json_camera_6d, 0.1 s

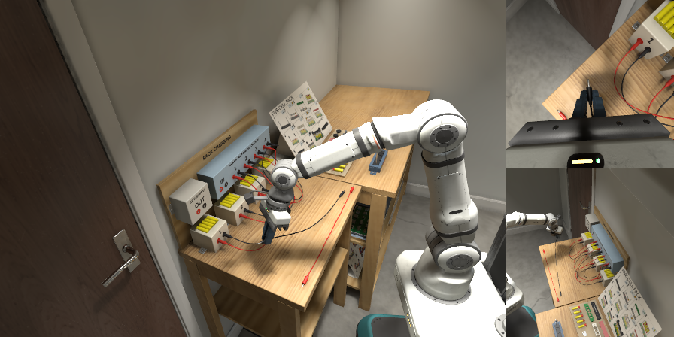R 43 211 935, -21 87 44, -34 -48 81, 10. Base. Camera 821, -12 -83 -55
{"arm": {"position": [0.043, 0.211, 0.935], "rotation": [-0.918, -0.016, -0.397, -0.340, -0.485, 0.806], "gripper": 0.010}, "base": [0.000, 0.000, 0.000]}

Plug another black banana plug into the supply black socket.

{"arm": {"position": [0.012, 0.190, 0.945], "rotation": [-0.959, -0.099, -0.265, -0.174, -0.534, 0.828], "gripper": 0.000}, "base": [0.000, 0.000, 0.000]}
